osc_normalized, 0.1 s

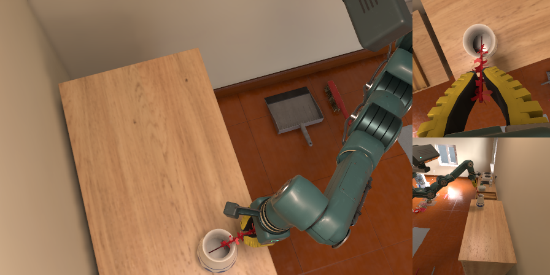R 520 292 292, 27 -2 -96, -11 -99 -1, 5. Camera 662 421 1271, -11 -34 -93, -96 29 1

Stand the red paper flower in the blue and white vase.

[0.011, -0.001, -0.037, 0.001, 0.010, -0.001, 0.99]
